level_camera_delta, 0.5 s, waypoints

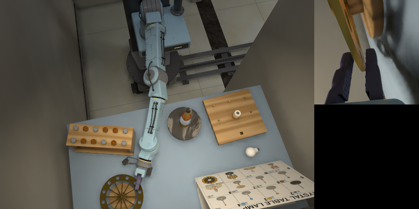R -107 1158 37, -27 22 -94, 6 98 21, 19. Base. Camera 1947, -2 94 35, 100 2 0

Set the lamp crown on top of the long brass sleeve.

R500500500500500500481 B500500500
